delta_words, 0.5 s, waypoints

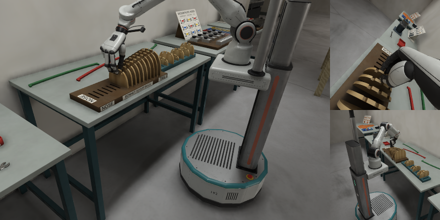R -234 459 1172, 4 100 3, -54 4 -84, 11, tips 21 50 177, 33 83 178, 9 82 178, -15 61 79, -31 59 72. Base. Camera 1381, 3 51 86, 100 -6 0

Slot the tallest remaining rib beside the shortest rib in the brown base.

R up 20 away 1 tipaway 0 open 7t501496500i500503500m500504500r501498506l500497506 B500500500
